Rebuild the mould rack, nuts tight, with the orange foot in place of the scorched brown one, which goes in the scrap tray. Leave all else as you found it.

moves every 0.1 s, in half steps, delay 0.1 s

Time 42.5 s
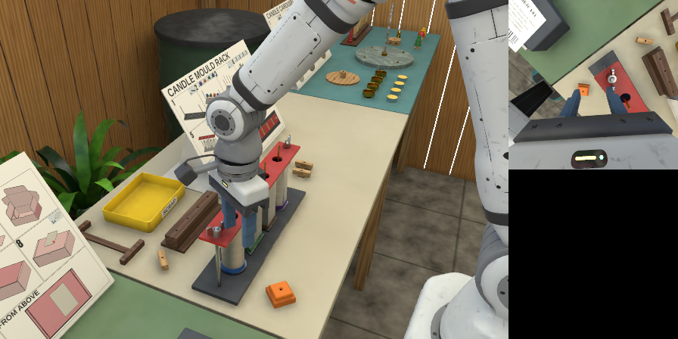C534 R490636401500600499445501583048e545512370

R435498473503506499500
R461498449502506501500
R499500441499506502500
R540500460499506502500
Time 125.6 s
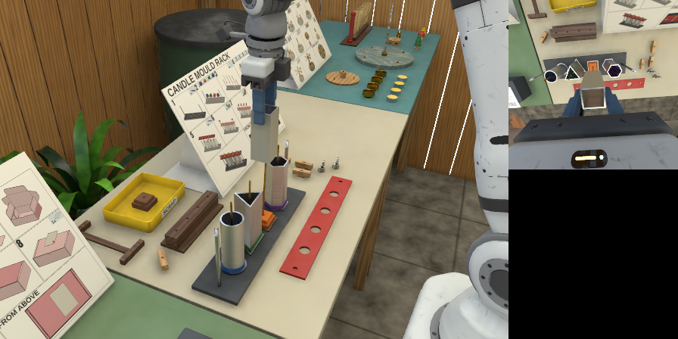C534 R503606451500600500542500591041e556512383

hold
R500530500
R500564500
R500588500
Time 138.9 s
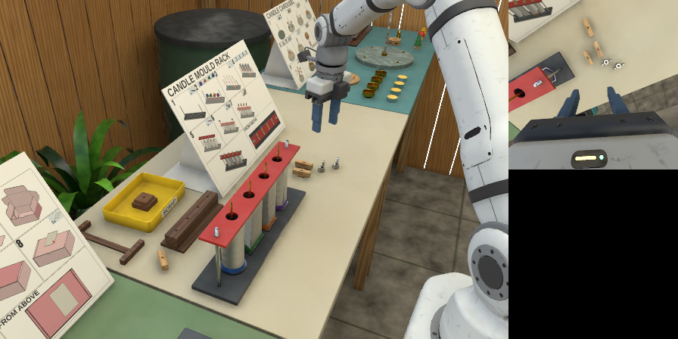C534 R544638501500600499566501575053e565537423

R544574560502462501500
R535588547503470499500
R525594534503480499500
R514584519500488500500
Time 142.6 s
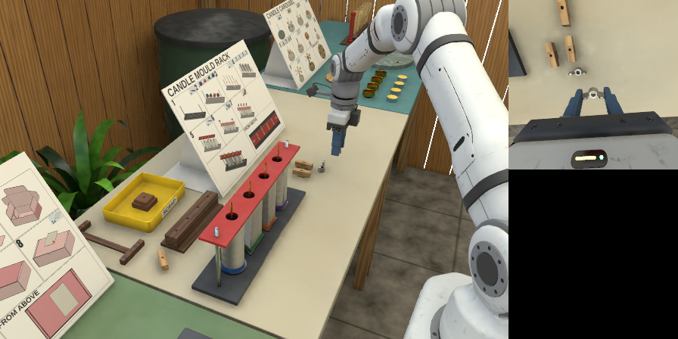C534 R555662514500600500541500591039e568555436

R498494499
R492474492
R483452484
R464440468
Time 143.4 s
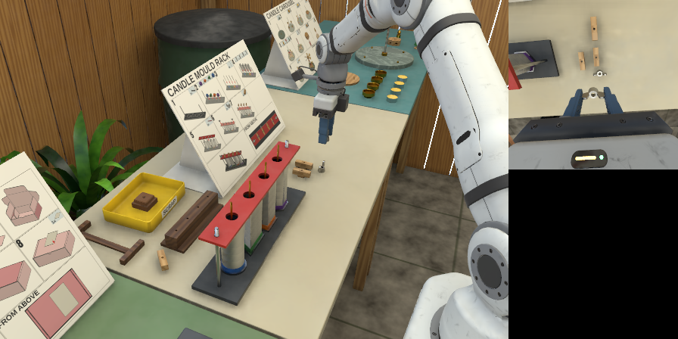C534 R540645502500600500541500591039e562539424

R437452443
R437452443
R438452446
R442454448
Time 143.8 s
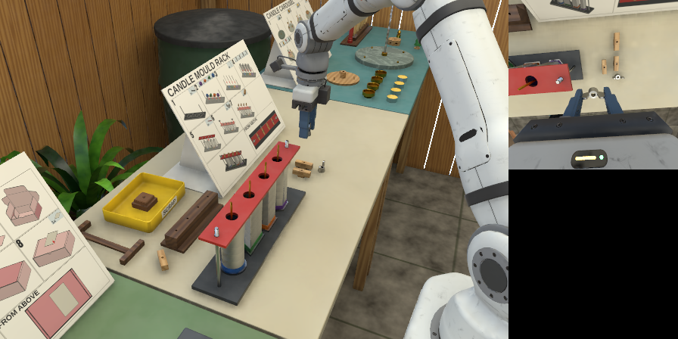C534 R527634490500600500541500591039e557530414

R446460452
R459480463
R474498478
R489506491
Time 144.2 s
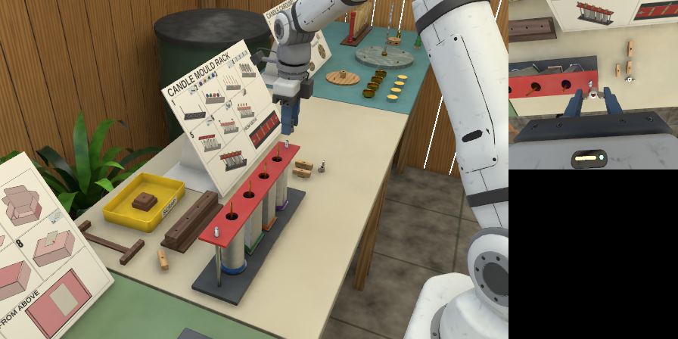C534 R518629482500600500541500591039e554527409

hold
hold
hold
R499510502
R499520502
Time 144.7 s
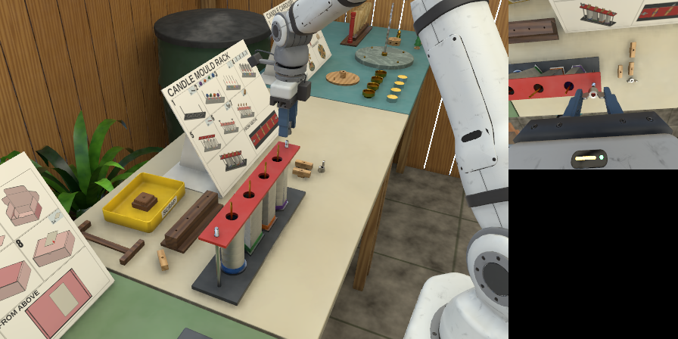C534 R517630481500600500541500591039e553527409

R500524500
R502522501
R502524501
R500526500
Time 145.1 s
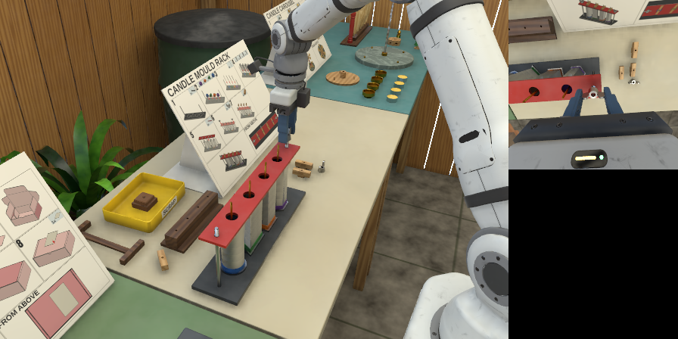C534 R517634482500600500541500591039e553528410

R500518500
hold
hold
R500500500500500500514
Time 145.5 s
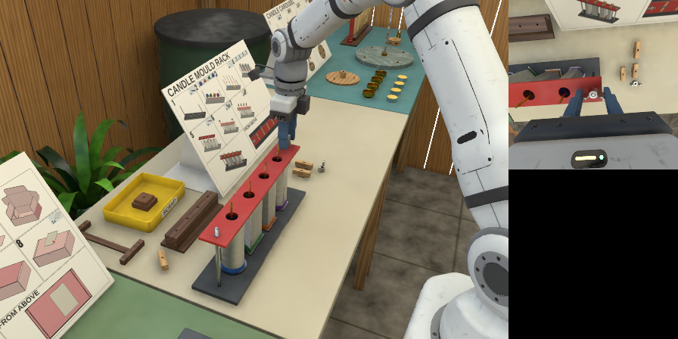C534 R517638481500600500541500591039e552530411

R500500500500500500510
hold
hold
R500500500
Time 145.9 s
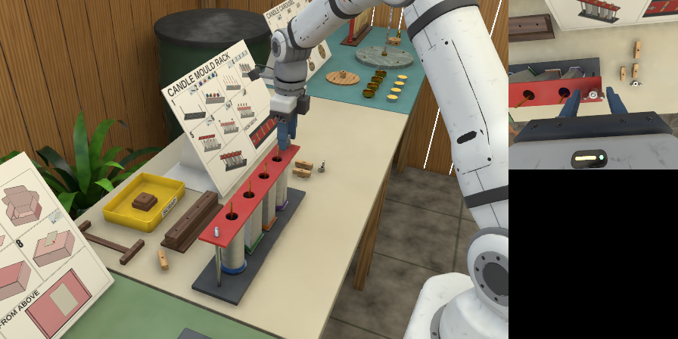C534 R517638482500600500541500591049e552530411

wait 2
R516492494
R531486489
R529486503
R512492522
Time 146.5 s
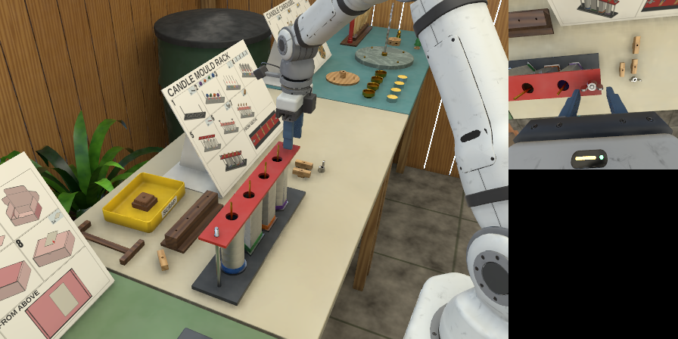C534 R522636481500600500541500591049e555528410

R477498525
R450500520
R454500533
R477500551
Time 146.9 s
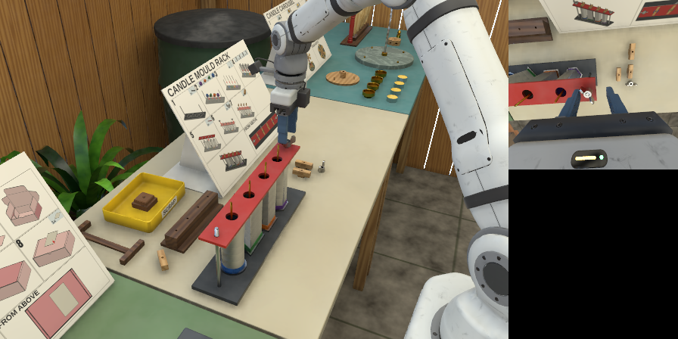C534 R515635487500600499541500591049e551533414

R519500549
R548500531
R561500499
R558500470
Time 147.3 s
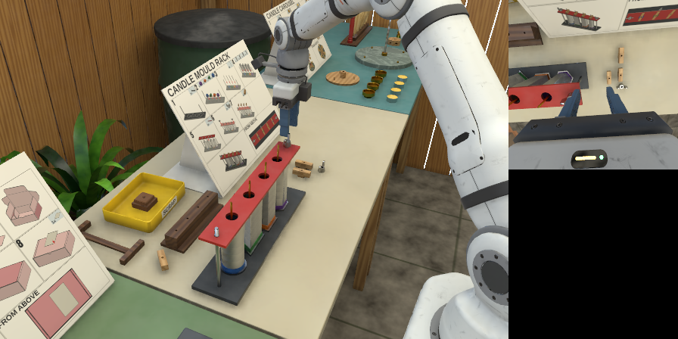C534 R522636493500600499541501591049e554534417

R530498448
R495498444
R459500463
R440500488
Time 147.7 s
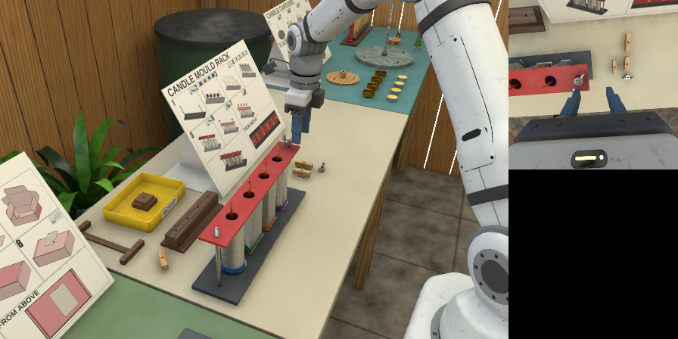C534 R523636484500600500541500591048e555528411

R441502521
R457500547500500500500
R495502554
R531500545
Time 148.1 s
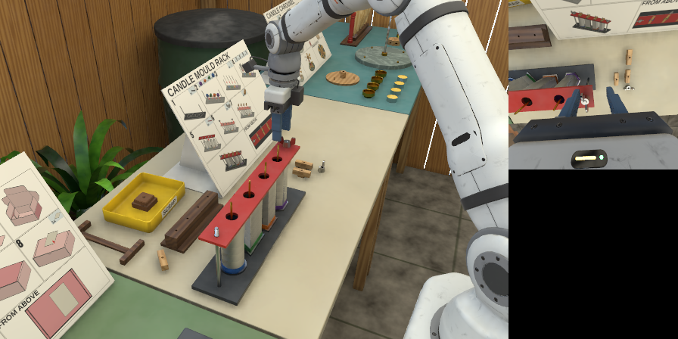C534 R515636491500600500541500591050e551535416

R556500517
R564500488
R547500459
R520500446
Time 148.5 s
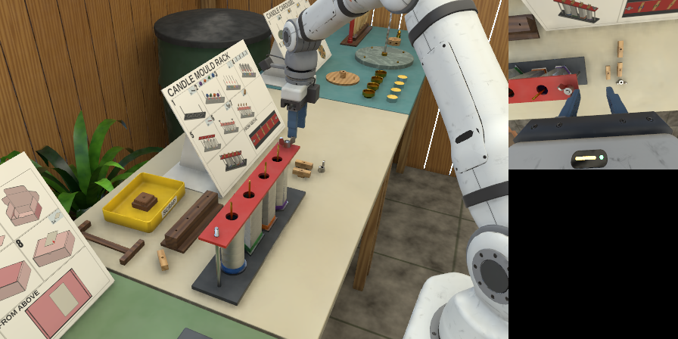C534 R526636490500600500541500591049e556531415

R479500452
R450500470
R440500503
R445500533
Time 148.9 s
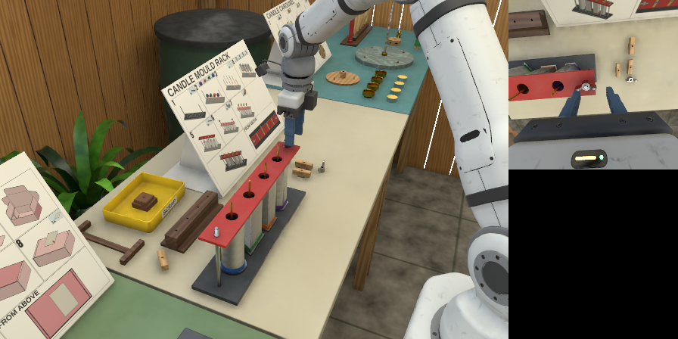C534 R518636484500600500541500591049e553530412

R471500553
R507502555
R542500535
R562500508
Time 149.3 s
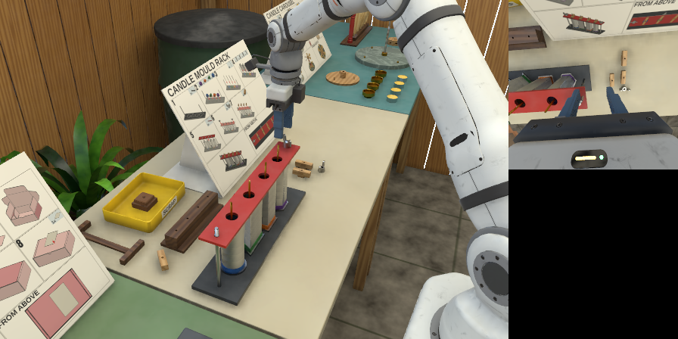C534 R518636493500600500541500591049e552536418

R559498473
R539498449
R501500446
R466500458
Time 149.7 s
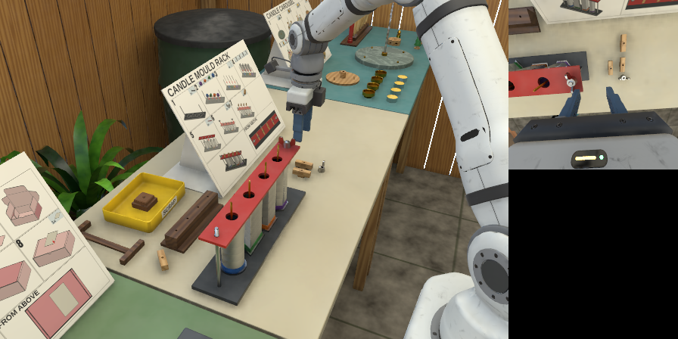C534 R526636486500600501542500591048e556529412

R443502485
R436500514
R454500542
R485502557
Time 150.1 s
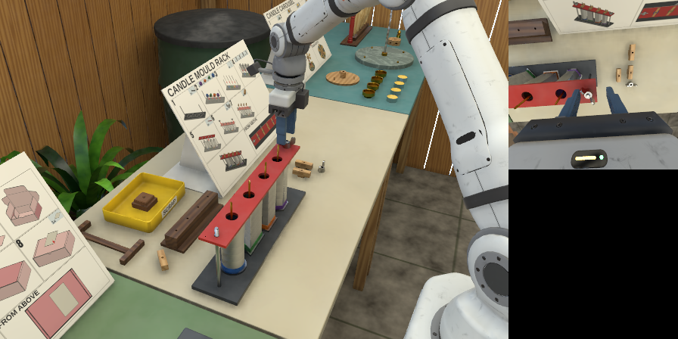C534 R514636487500600500541500591049e551533414

R526502548
R552500526
R560500490
R554498464
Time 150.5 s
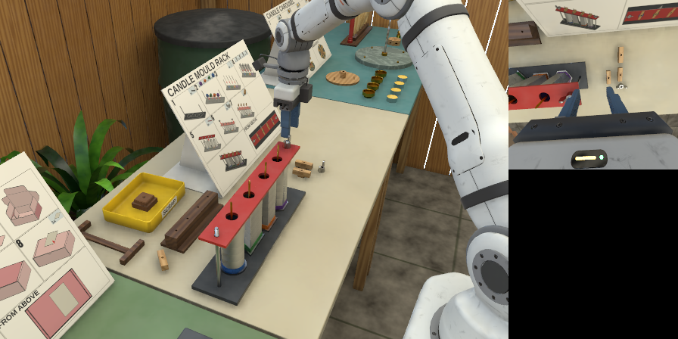C534 R523637493500600500541500591049e555534417

R523500451
R490500452
R482500471
R492500488
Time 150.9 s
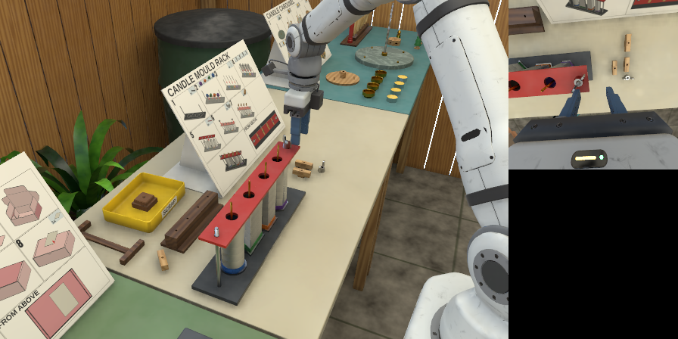C534 R524636484500600501541499591048e556529412

hold
hold
hold
hold
R499474502
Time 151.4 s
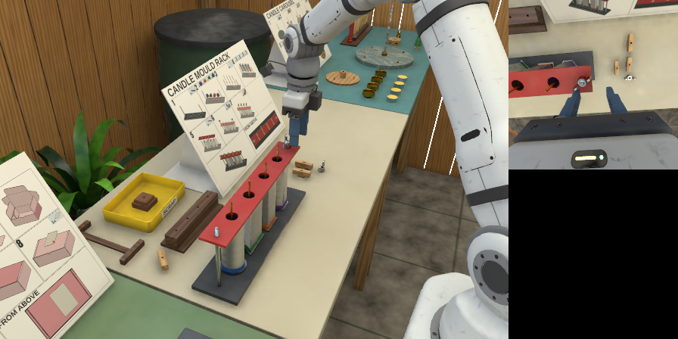C534 R524637484500600500541500591049e556529411

R502450505
R515454517
R528478536500500500504
R542508556
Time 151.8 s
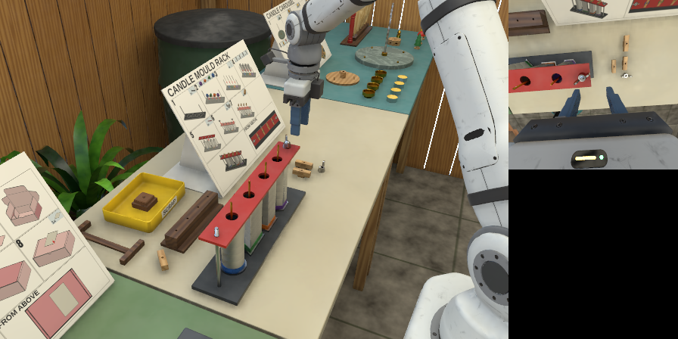C534 R526628486500600500541500591049e558527411

R552530567
R554548568
R551562565
R542574554
